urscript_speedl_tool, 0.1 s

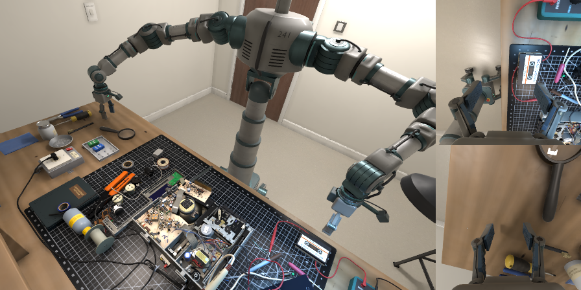R -525 669 968, 1 100 0, -21 0 -98, 57. L 435 601 361, 4 100 -1, -62 1 -78, 96. Base. Camera 710, 7 65 76, 99 -10 0

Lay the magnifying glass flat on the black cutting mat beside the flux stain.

speedl(in_tool([0.027, 0.047, -0.005, 0.00, 0.00, 0.00]), a=5) # right
rq_move(104) # right
speedl(in_tool([0.000, 0.000, 0.000, 0.00, 0.00, 0.00]), a=5) # left
rq_move(0) # left
set_base([0.000, 0.000, 0.00])
